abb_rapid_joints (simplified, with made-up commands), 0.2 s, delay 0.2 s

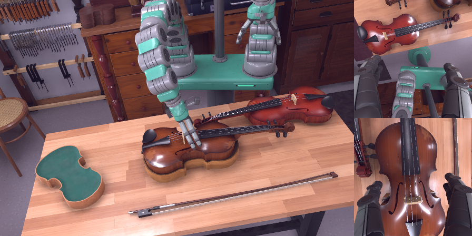R joints -8 13 4 14 16 26 -16, 702 -65 126, 7 37 -93, 95 25 17, 126, tips 0 -75 146, 12 74 147, -12 74 147. L joints -5 -1 -1 19 2 36 96, 402 171 332, 0 0 -100, 0 -100 0, 126, tips 0 75 145, 12 -74 147, -12 -74 147. Camera 1527 83 969, -72 -17 -67, -14 98 -11
T_ROB_R: MoveAbsJ [-7.5,12.6,3.8,14.5,15.7,26.4,-16.3], v10, fine, tool0;
T_ROB_R: g_MoveTo 126.1;
T_ROB_R: Set_thumb [0.0,-74.9,145.6];
T_ROB_R: Set_index [11.5,73.7,146.7];
T_ROB_R: Set_middle [-11.5,73.7,146.7];
T_ROB_L: MoveAbsJ [-5.1,-1.3,-0.9,19.0,1.9,35.9,95.6], v10, fine, tool0;
T_ROB_L: g_MoveTo 126.1;
T_ROB_L: Set_thumb [0.0,75.2,145.4];
T_ROB_L: Set_index [11.5,-74.1,146.5];
T_ROB_L: Set_middle [-11.5,-74.1,146.5];

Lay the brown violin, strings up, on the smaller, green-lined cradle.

T_ROB_R: MoveAbsJ [-8.0,13.1,4.6,16.0,15.6,24.0,-19.5], v150, fine, tool0;
T_ROB_R: Set_index [11.5,73.6,146.8];
T_ROB_R: Set_middle [-11.5,73.6,146.8];
